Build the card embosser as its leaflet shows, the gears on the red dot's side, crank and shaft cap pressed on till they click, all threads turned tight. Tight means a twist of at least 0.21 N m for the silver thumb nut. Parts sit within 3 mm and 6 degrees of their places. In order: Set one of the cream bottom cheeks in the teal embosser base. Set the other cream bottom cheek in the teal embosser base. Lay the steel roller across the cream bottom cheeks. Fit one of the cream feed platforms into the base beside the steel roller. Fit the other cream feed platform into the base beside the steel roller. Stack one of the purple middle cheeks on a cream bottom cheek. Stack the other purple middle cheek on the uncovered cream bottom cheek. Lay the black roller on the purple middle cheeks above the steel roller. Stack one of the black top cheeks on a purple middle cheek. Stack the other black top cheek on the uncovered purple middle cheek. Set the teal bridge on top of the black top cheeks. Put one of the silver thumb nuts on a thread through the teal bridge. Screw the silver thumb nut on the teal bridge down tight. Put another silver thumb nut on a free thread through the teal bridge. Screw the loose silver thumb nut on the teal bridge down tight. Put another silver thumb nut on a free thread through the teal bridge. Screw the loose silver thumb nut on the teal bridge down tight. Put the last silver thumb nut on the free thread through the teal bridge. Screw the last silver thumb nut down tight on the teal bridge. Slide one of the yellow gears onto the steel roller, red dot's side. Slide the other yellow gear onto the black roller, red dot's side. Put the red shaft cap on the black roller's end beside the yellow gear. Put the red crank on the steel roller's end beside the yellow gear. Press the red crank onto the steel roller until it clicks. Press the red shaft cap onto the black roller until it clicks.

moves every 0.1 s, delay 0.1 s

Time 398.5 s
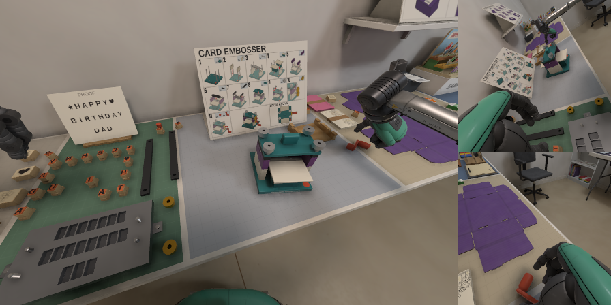C546 R615577345519584551582515445037t515511625i515583625m506543574r490540566l479539560e615541257 L422532283512599509419515443033t516477624i523429626m506430625r490460566l479461560e371542209 E500532

R501500500
hold
hold
R502510501
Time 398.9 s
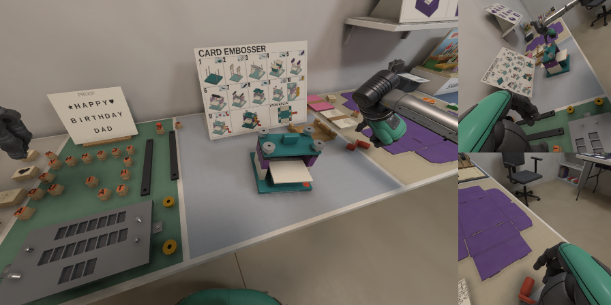C546 R616577346524584549578513439037t515511625i515583625m506543574r490540566l479539560e613541260 L422533283512599509419515443033t516477624i523429626m506430625r490460566l479461560e371542209 E500532

R504520502
R504525503
R503523504
R501518503
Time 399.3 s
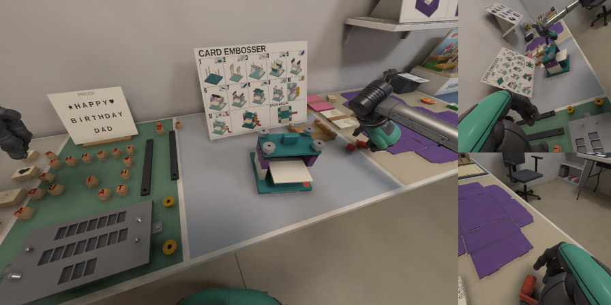C546 R617582346524584549579513440037t515511625i515583625m506543574r490540566l479539560e613543259 L422533283512599509419515443033t516477624i523429626m506430625r490460566l479461560e371542209 E500532

R500513501
hold
R500504500500499501500
hold
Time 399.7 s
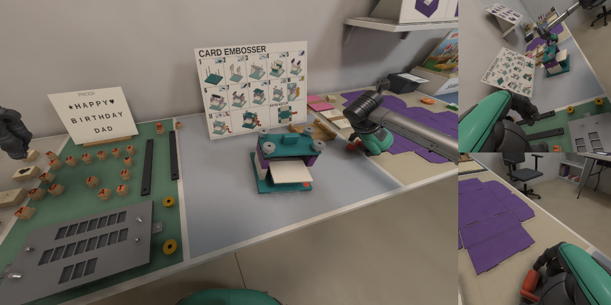C546 R618589347524584549579513440037t515511625i516582625m506543574r490540566l479539560e612545260 L422533283512599509419515443033t516477624i523429626m506430625r490460566l479461560e371542209 E500532

Ri499501500
Rt500502500i499497500
R500502501500500501500t500504500i499495500
R500500501500501501500
Rt500504500i499495500
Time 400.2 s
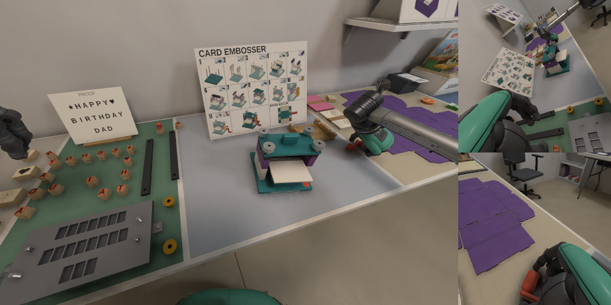C546 R618589347524584549579513440034t515513625i516581625m506543574r490540566l479539560e612545260 L422533283512599509419515443033t516477624i523429626m506430625r490460566l479461560e371542209 E500532

Rt500504500i500495500
Rt500504500i500495500
Rt500504500i500495500
Rt500504500i500495500
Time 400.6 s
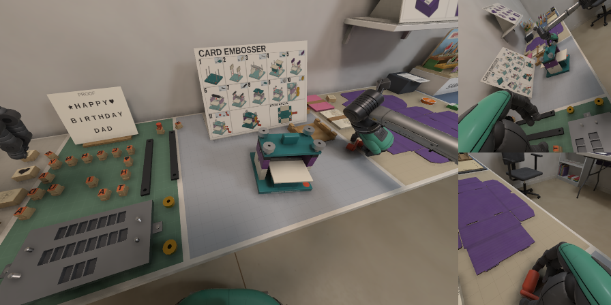C546 R618589347524584549578513439027t515518625i516576625m506543574r490540566l479539560e612545260 L422532283512599509419515443033t516477624i523429626m506430625r490460566l479461560e371542209 E500532

Rt500505500i500495500
Rt500503499i500497499
Rt500510498i500490498m500500498r500500498l500500498
Rt501513497i501487497m500500497r500500497l501500497
R500499500t500508499i500492499m500500497
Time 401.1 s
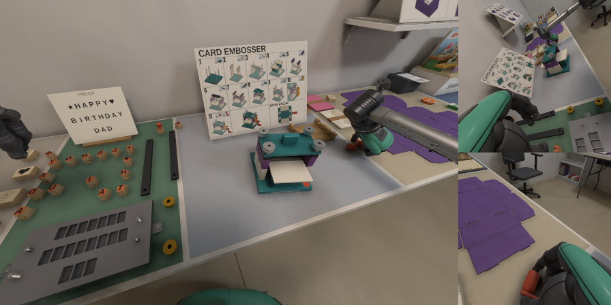C546 R618589347524584549578513439023t515520625i515574625m506543574r490540566l478539559e612545260 L422532283512599509419515443033t516477624i523429626m506430625r490460566l479461560e371542209 E500532

Rt500508499i501491499m500500497r500500497l501501497
Rm500500497r500500497
Rm500500497l500500498
Rm500500497r500500497l500500498
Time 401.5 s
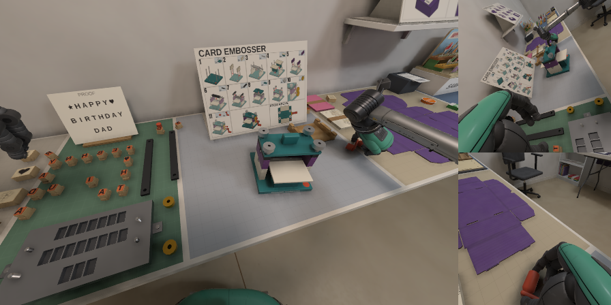C546 R618589347524584549578513439023t515520625i515574625m506543570r490540562l479540555e612545260 L422532283512599509419515443033t516477624i523429626m506430625r490460566l479461560e371542209 E500532

hold
Rm500500497r500501497l500501498
hold
Rm500500497l500501498
Rm500501498r500501499
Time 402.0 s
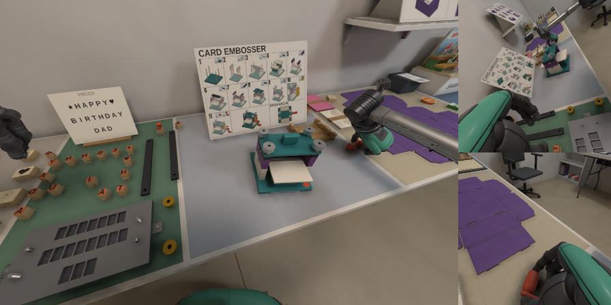C546 R618589347524584549578513439023t515520625i515574625m506544565r490541558l479540552e612545260 L422532283512599509419515443033t516477624i523429626m506430625r490460566l479461560e371542209 E500532

hold
hold
Rm500501499r499501499l500501500
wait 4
R500493500
R500487500
